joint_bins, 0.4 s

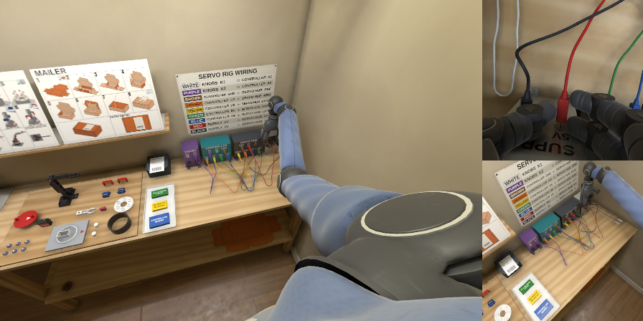R joints 39 22 33 53 -36 -99 -80, 842 -742 107, -1 0 -100, 22 98 0, 11, tips 0 -18 177, 15 17 178, -15 14 177. Torso joints 925. Base. Head -34 45. Camera 125 -54 943, 59 -39 -71, -55 -83 0

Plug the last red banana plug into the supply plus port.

118 120 137 148 134 123 140 9 128 132 128 128 123 128 128 129 128 128 128 128 128 128 128
